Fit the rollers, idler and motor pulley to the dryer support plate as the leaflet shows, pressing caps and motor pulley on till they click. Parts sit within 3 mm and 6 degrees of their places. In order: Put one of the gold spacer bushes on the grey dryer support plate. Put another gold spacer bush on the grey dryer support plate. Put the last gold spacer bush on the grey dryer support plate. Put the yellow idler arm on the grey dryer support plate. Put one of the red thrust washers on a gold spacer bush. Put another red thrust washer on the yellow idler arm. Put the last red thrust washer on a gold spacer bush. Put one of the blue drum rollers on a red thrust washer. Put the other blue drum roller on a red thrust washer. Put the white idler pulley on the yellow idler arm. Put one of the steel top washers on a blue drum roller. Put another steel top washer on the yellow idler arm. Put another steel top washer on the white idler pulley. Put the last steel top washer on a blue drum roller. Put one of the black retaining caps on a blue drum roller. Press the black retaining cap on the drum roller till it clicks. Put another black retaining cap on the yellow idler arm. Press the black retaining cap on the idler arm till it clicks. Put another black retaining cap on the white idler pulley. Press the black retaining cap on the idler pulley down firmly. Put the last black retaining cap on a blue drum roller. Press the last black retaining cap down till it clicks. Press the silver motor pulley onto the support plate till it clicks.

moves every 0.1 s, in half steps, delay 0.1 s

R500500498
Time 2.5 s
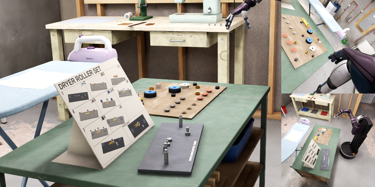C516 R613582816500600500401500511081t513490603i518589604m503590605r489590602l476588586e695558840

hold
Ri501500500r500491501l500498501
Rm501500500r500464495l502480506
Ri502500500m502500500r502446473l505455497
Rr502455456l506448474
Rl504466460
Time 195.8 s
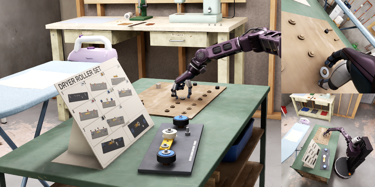C516 R539648755500600500400500507040t512513605i520565605m505566605r491534555l482533550e618583725

hold
hold
hold
Rt500505500i500495500m500495500
hold
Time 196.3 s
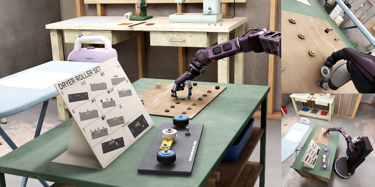C516 R539649755500600500400500507040t512513605i520565605m505566605r491534555l482533550e618583725

Rt500505500i500495500m500495500
Rt500505500i500495500m500495500
Rt500504500i500495500m500495500
Rt500504500i500495500m500495500
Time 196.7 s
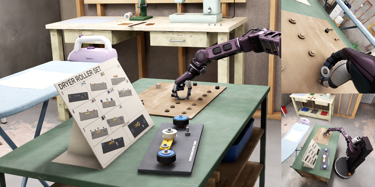C516 R539649755500600500400500507027t512519605i520558605m505559605r491534555l482533550e618583725

R500498496t500505500i500495500m500495500
Rt500501500i500499500m500495500
Rm500495500
Rt501504499i499497499m500499499
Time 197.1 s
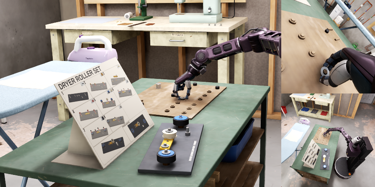C516 R539648755500600500400500508022t512520605i520556606m505554606r491534555l482533550e618583725

Rt501507499i499496499m500499499r500500498l501500498
hold
R500488496r500500497
R500470492i500496499m500498499l500500498
R497456478r500500498
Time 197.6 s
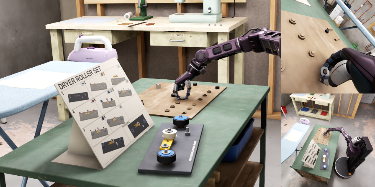C516 R539648755500600500400500508020t512522605i520555605m505554605r491534554l482533548e618583725

R491446455
R484450433
R481460413
R480472399
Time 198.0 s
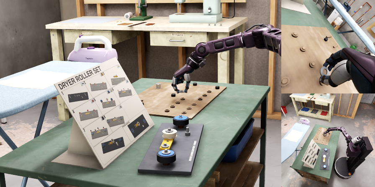C516 R537638747500600500400500508020t512522605i520555605m505554605r492534552l482533547e622580726

R482480395
R484482393
R484484391r500501499l500501499e482476495
R486484391e476474495
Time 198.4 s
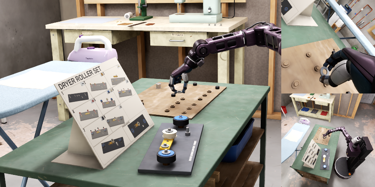C516 R533633726500600501400500508020t512522605i520555605m505554605r492534552l482533547e622578726

R488484391e468476492
R490486393
R490484393
R494486391
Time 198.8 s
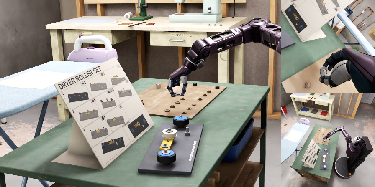C516 R530630703500600500400500508020t512522605i520555605m505554605r492535551l482534546e616573724

R496488392
R496490392
R498494394e436482470
R502500400e438482468
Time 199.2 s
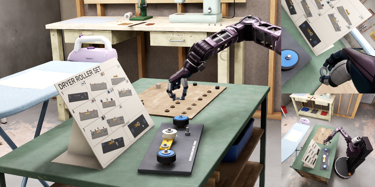C516 R529628684500600500400500508020t512522605i520555605m505554605r492535551l482534546e605570720

R503504412e442486467
R504510430
R503516454
R501518474
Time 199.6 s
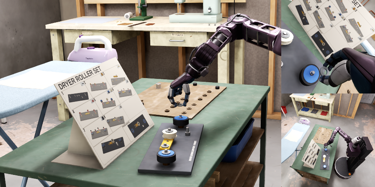C516 R529629663500600500400500508020t512522605i520555605m505554605r492535551l482534546e592567714

R501512488
hold
hold
hold
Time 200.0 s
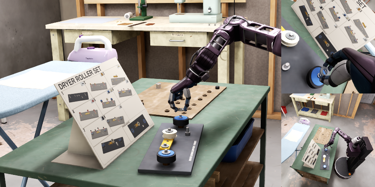C516 R529631660500600500400500508020t512522605i520555605m505554605r492535551l482534546e589568712

R502510502
R502520504
R502520504t500506498
R500516500
R500512498
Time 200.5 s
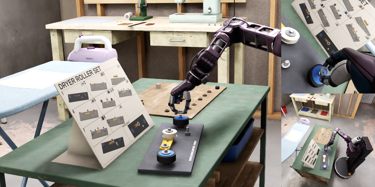C516 R529635660500600500400500508020t512522605i520555605m505554605r492535551l482534546e589570712

R500510498
R502508498
R502508498
hold
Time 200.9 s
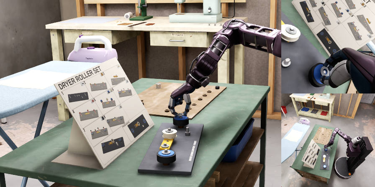C516 R529637660500600500400500508020t512522604i520555605m505554605r492535551l482534546e589572712

hold
hold
Rt501503500i500498500m500499500
Rt500499500i500499500m500499500
Rt500498500i500502500m500502500
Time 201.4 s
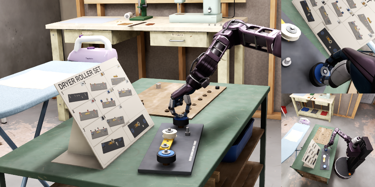C516 R529638660500600500400500508020t512522604i520555606m505554605r492535551l482534546e589572712

Rt500496500i500504500m500505500
Rt500494500i500509500m500509500r500500501l500500501
Rt501496500i500507500r500499502
Rr500499503
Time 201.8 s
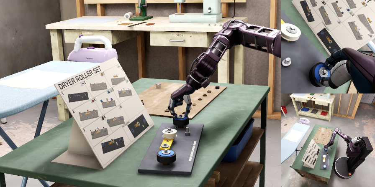C516 R529638660500600500400500508028t512518604i521559606m505558605r492535551l482534546e589572712

Ri499501500l500500501
Rr500500502l500500501
Rr500500502l500500501
R500490502l501499503
R501472510500502500500
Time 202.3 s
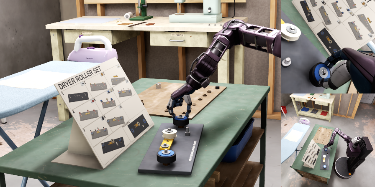C516 R529638660500600500400500508035t513516604i520564606m505563605r492534555l481534548e589572712

R502464534500508500500l500500501
R500468564500514500500l500500501e545484525
R501480590500518500500
R500492604500522500500
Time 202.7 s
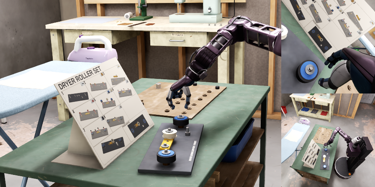C516 R529632668500600500401500513035t513515604i520563606m505563605r492534555l482533550e595570715

R502500612500524500500
R501504614502524500500
R501506614502524500500e545510517
R499508614502524500500e537506512
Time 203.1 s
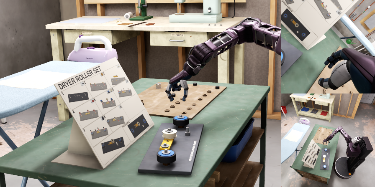C516 R530632694500600500405500531035t513515604i520563606m505563605r492534555l482533551e607572722

R499508614502524500500
R499508614502524500500
R502508612500524500500
R501508614500526500500
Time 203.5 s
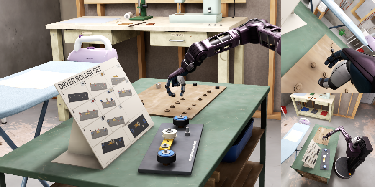C516 R529634719500600500412500547035t513515604i520563606m505563605r492534555l482533551e614574724

R501508614502526500500
R499508614502524500500e492502498
R500510612502524500500e480500495
R498510612502524502500e470504492
